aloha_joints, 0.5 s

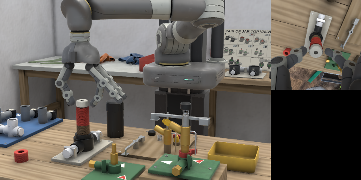R joints -38 73 -94 100 37 110 163, 591 -134 169, 0 0 -100, -15 99 0, 47, tips 0 -36 176, 30 122 159, 0 35 178, -30 124 157. Torso joints 777. Camera 1680 459 456, -91 -35 -21, -36 93 -1
[-0.666, 1.267, -1.633, 1.744, 0.646, 1.917, 2.851, 0.31, 0.000, -0.036, 0.176, 0.030, 0.122, 0.159, 0.000, 0.035, 0.178, -0.030, 0.124, 0.157, 0.777]

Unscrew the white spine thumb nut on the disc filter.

[-0.665, 1.256, -1.626, 1.747, 0.644, 1.902, 2.814, 0.21, 0.000, -0.029, 0.176, 0.030, 0.124, 0.157, 0.000, 0.025, 0.178, -0.030, 0.124, 0.157, 0.777]
